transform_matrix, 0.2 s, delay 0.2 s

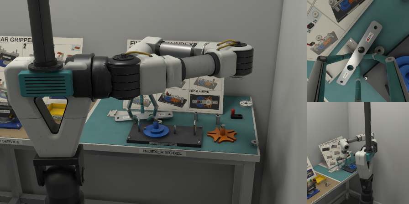R 436 -242 16, 23 -3 -97, -97 -6 -23, 39, tips 0 -29 199, 21 13 198, -21 13 198. Base. Camera -999 -286 766, 90 0 -43, -1 -100 -2
matrix: 0.050 -0.971 0.233 0.436 -0.998 -0.058 -0.025 -0.242 0.038 -0.232 -0.972 0.016; gripper: 0.039; thumb: 0.000 -0.029 0.199; index: 0.021 0.013 0.198; middle: -0.021 0.013 0.198
base: 0.000 0.000 0.000

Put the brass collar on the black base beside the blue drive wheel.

matrix: 0.051 -0.972 0.230 0.437 -0.998 -0.058 -0.026 -0.242 0.038 -0.229 -0.973 0.024; gripper: 0.024; thumb: 0.000 -0.021 0.198; index: 0.020 0.006 0.197; middle: -0.020 0.006 0.197
